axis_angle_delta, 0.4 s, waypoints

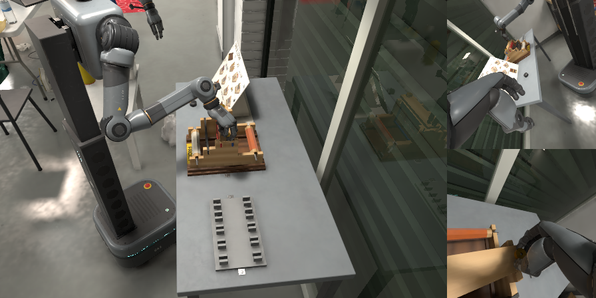R 316 -466 210, 0 0 -100, 23 -97 0, 18, tips 15 30 123, 25 65 125, 6 63 124, -13 40 60. L 516 417 247, 8 -9 -99, 16 98 -7, 52, tips 17 -12 124, 27 -81 125, 6 -81 125, -13 -40 66. Base. Camera -321 -1236 1105, 45 56 -70, 78 -63 0

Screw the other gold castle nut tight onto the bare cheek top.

right position: 0.1 0.0 0.0; rotation: -0.01 0.00 -1.00 33.7; gripper: 1.9; thumb: 0.0 -0.1 0.0; index: 0.0 0.1 0.0; middle: 0.0 0.1 0.0; ring: 0.0 0.0 0.1
left position: 0.0 -0.1 0.0; rotation: -0.50 0.84 -0.22 0.1; gripper: 5.2; thumb: 0.0 0.0 0.0; index: 0.0 0.0 0.0; middle: 0.0 0.0 0.0; ring: 0.0 0.0 -0.1
base: 0.0 0.0 0.0
